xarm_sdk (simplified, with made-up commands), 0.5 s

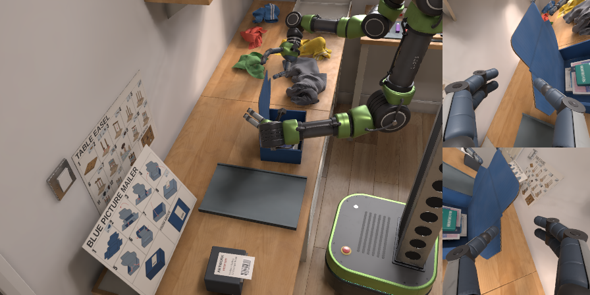R 588 -110 253, 44 86 -24, 69 -16 71, 59, tips 0 -38 145, 12 37 146, -12 38 146. L 538 200 252, 69 -68 -25, -61 -36 -71, 59, tips 0 38 146, 12 -38 147, -12 -38 146. Base. Camera 138 1261 1221, 34 -64 -70, -92 -38 -10
right.set_servo_cartesian([588.0, -109.9, 253.1, 109.1, -41.5, 139.8])
right.set_gripper_position(398)
right.move_thumb(0.0, -38.4, 145.0)
right.move_index(11.5, 37.4, 146.4)
right.move_middle(-11.5, 38.1, 146.1)
left.set_servo_cartesian([538.1, 199.8, 252.3, -109.8, -41.4, -121.0])
left.set_gripper_position(398)
left.move_thumb(0.0, 38.4, 145.8)
left.move_index(11.5, -37.6, 146.6)
left.move_middle(-11.5, -37.9, 146.4)
base.move(0.0, 0.0, 0.0)

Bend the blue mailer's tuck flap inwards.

right.set_servo_cartesian([578.2, -53.8, 255.3, 109.8, -35.5, 141.1])
right.set_gripper_position(220)
right.move_thumb(0.0, -22.6, 144.1)
right.move_index(11.5, 22.7, 146.0)
right.move_middle(-11.5, 24.2, 145.8)
left.set_servo_cartesian([545.6, 144.3, 255.8, -110.4, -35.3, -122.2])
left.set_gripper_position(201)
left.move_thumb(0.0, 20.2, 143.4)
left.move_index(11.5, -22.4, 145.7)
left.move_middle(-11.5, -22.7, 145.6)
base.move(0.1, -0.1, 0.0)
